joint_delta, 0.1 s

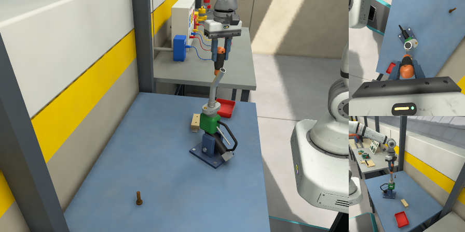R joints 11 3 111 0 67 -132, 464 -82 404, 0 0 -100, 86 52 0, 32. Torso joints 511. Base. Camera 383 816 744, 22 -81 -55, -97 -26 0

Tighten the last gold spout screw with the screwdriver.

R501500504500496214491 B500500500
